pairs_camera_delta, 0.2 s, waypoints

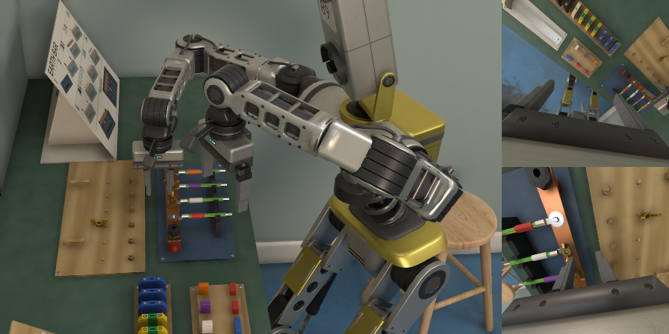R -212 51 1773, -5 81 58, -99 3 -12, 37. L -49 36 1389, -4 81 58, -54 -51 67, 110. Base. Camera 1152, 4 -81 -58

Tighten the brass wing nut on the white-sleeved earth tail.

R: position x=+4 y=-9 z=-5 rotation rx=+0.4 ry=+1.4 rz=+0.7 grip=+1 | L: position x=+0 y=+0 z=+0 | base forward=+0 left=+0 turn_left=+0.0
